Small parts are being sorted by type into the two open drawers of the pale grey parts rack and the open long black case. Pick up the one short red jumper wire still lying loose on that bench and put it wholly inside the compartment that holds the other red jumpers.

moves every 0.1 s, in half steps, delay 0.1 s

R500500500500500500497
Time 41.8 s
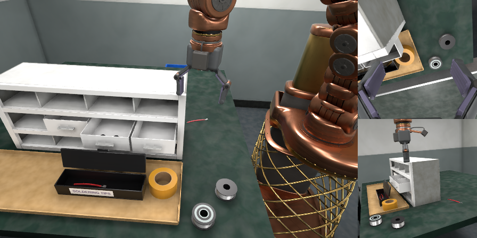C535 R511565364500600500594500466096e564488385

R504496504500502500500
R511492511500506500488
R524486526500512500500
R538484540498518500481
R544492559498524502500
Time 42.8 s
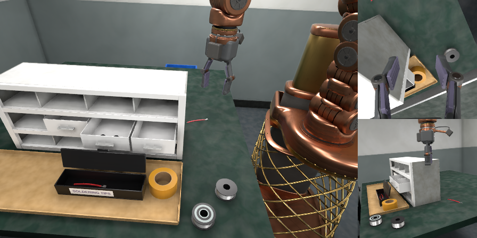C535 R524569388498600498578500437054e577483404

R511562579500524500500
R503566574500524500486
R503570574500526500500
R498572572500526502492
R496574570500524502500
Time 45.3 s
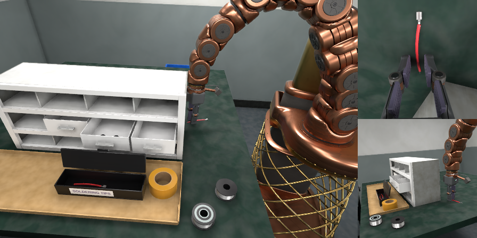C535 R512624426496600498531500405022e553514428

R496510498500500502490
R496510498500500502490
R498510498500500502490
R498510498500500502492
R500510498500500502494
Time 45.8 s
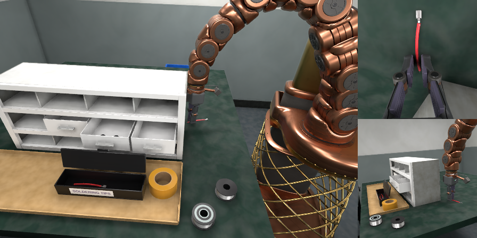C535 R512624426496600499531500405012e552514428

R500510500500500502490
hold
hold
hold
hold
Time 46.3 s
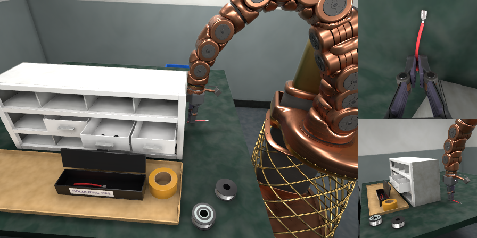C535 R512624426495600499531500405004e553514428

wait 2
R500504502
R500496500
R504482498500500506500
R510464493497500510500
R517452483497502514500
R522450471497504518500
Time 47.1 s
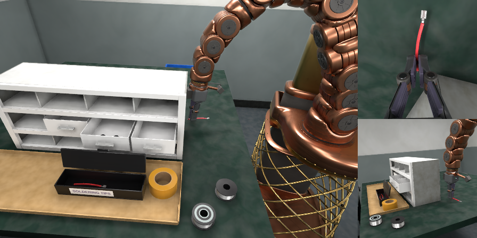C535 R513619425490599498531501405004e557511428

R531448452497504518500
R536452436497506516500
R531454422499506512500
R525460413500508506500
R518462407500508502500
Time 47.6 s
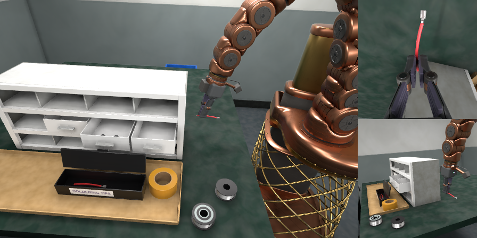C535 R521606409475597498525504403004e573499417

R512466405500508500500
R502468400500508498500
R494470399502508498500
R484474399502508498500
R476476400500508498500
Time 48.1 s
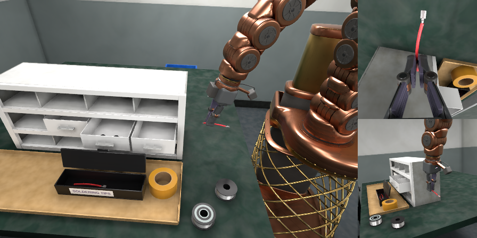C535 R523597384475597502517507402003e579493393

R468478404500508496500
R464482408500508496500
R455486411502508498500
R447488415502508498500
R437494418500510498500
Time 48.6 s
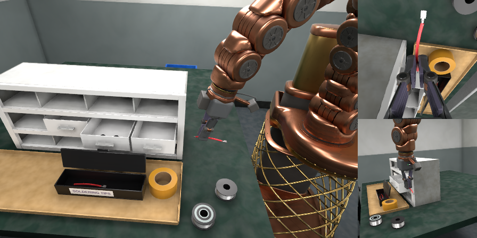C535 R514592359478597506509509401004e575494371

R428498425500510498500
R422504435500510500500
R415508445500508500500
R412514459502508500500
R412520471502508500500
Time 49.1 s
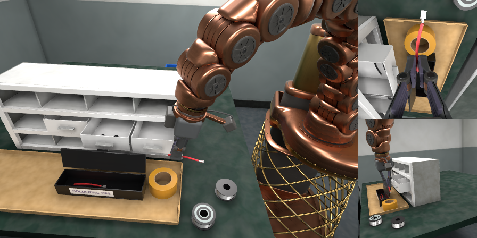C535 R494592341482598510501510401004e558504357

R411526484500508502500
R410530494500508502500
R420530505502508502500
R433528512502506502500
R457520513
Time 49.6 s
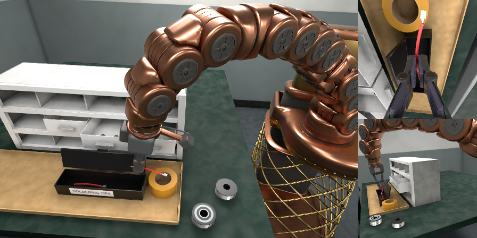C535 R473599337483598513494512401003e537523354

R471510510500502502500
R488506505
hold
hold
hold
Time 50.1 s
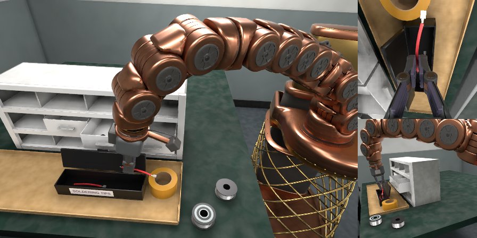C535 R468601339482598513492512401003e531529355

hold
R492504502
R480512503498500500500
R462522502
R454532503496498500500
R454544503e464570498
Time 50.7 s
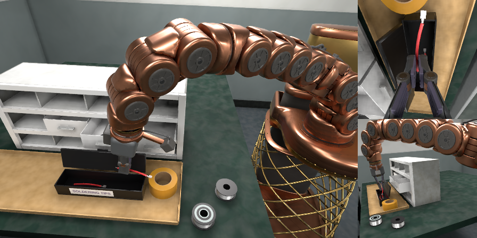C535 R464603339483598513492511401003e527535356

R466548506
R480550499
R490548501
R496540498
R498528500
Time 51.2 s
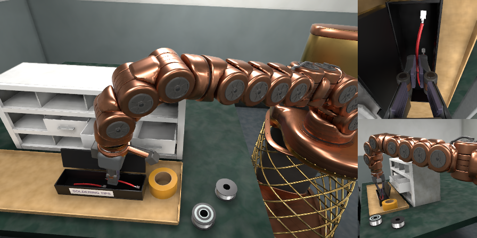C535 R456616340483598511493510401003e520550355

R500516498
R500508500
hold
hold
hold
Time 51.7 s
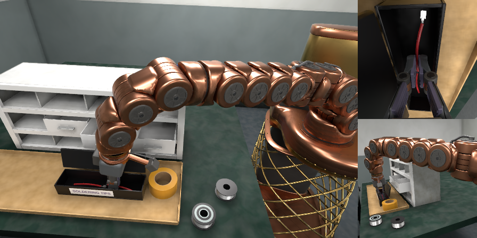C535 R455620340483598511493510401003e520551355

R500500500500500500510
R500500500500500500503
R502498498
R502492498
R502476498
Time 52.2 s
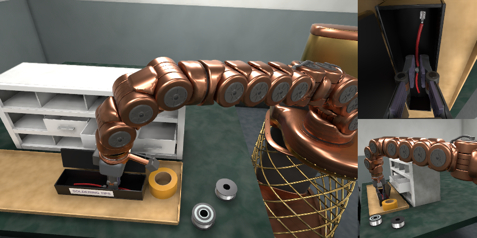C535 R456620340483598511493510401008e520551355

R504460498
R510442497500500500506
R518430495
R533426492500500498519e524442503
R545430489e538426504
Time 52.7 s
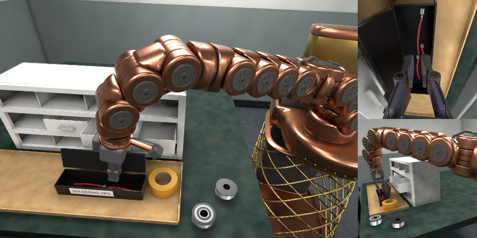C535 R459606339482598511493510401014e523543355

R553436489500500500522
R557440487
R553448491500500498513
R539464492
R520480495
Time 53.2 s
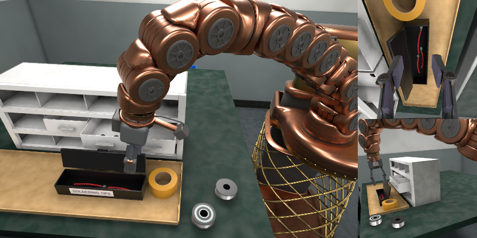C535 R472591336482598511493510401045e535522355

R510490497
hold
hold
hold
hold
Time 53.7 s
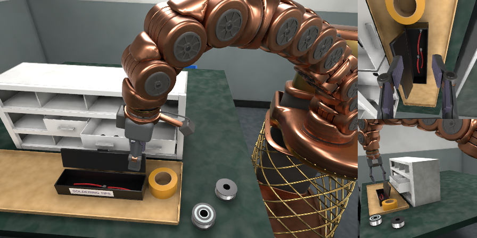C535 R474589336483598511493510401045e537519354

hold
hold
hold
hold
hold
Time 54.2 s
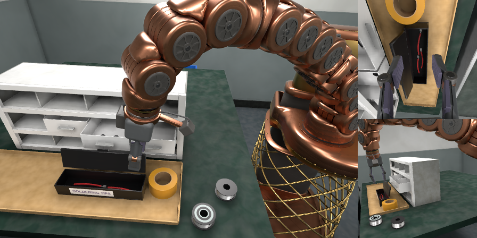C535 R474589336483598511493510401045e537519354

hold
hold
hold
hold
hold
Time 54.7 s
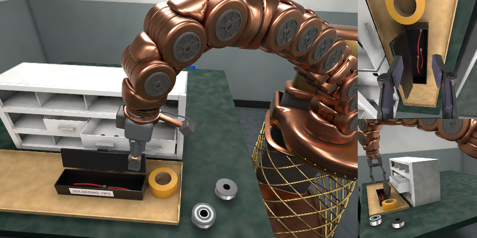C535 R474589336483598511493510401045e537519354

done
